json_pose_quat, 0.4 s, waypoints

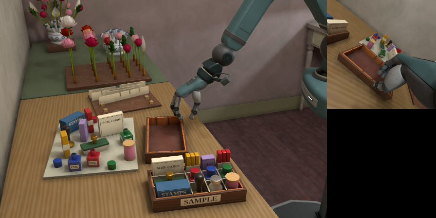R 568 165 86, 5 8 -100, 98 19 6, 22, tips 15 29 124, 21 66 125, 4 65 125. Base. Camera 513 1244 637, 11 -89 -44, -99 -11 -2
{"arm": {"position": [0.568, 0.165, 0.086], "rotation": [0.007, -0.634, -0.772, -0.045], "gripper": 0.022, "thumb": [0.015, 0.029, 0.124], "index": [0.021, 0.066, 0.125], "middle": [0.004, 0.065, 0.125]}, "base": [0.000, 0.000, 0.000]}

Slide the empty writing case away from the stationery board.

{"arm": {"position": [0.582, 0.144, 0.066], "rotation": [0.004, -0.649, -0.759, -0.050], "index": [0.021, 0.065, 0.126], "middle": [0.004, 0.066, 0.126]}}
